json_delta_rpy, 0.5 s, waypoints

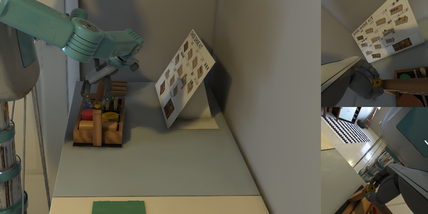R 329 14 161, -1 1 -100, -99 -13 0, 24, tips 15 27 124, 24 66 125, 6 65 125. L 345 327 162, 0 0 -100, -84 -55 0, 25, tips 15 -24 124, 24 -65 125, 7 -62 126. Base. Camera 389 -1411 800, 9 91 -41, 100 -8 5

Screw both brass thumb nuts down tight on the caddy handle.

{"right": {"position": {"x": 0.1, "y": -0.5, "z": -1.2}, "rotation": {"roll": -0.3, "pitch": -0.2, "yaw": -22.7}, "grip": 0.05, "thumb": {"thumb_x": 1.9, "thumb_y": 19.9, "thumb_z": -6.0}, "index": {"index_x": -1.6, "index_y": -9.8, "index_z": -2.8}, "middle": {"middle_x": 0.0, "middle_y": -8.9, "middle_z": -3.6}}, "left": {"position": {"x": -0.8, "y": -1.0, "z": -0.9}, "rotation": {"roll": 0.4, "pitch": 0.2, "yaw": -23.2}, "grip": 0.12, "thumb": {"thumb_x": 1.2, "thumb_y": -10.5, "thumb_z": -1.7}, "index": {"index_x": -0.8, "index_y": 5.2, "index_z": -0.6}, "middle": {"middle_x": -1.0, "middle_y": 6.9, "middle_z": -1.5}}, "base": {"forward": 0.1, "left": 0.1, "turn_left": 0.0}}
